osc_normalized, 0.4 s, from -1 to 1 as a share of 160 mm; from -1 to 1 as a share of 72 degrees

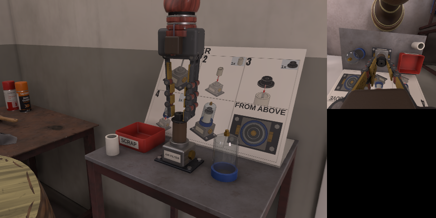R 506 121 136, 0 0 -100, -46 89 0, 33. Camera 154 -320 305, 54 79 -29, 82 -57 0

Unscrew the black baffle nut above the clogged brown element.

[-0.005, -0.001, -0.001, 0.003, -0.002, 0.024, 0.76]
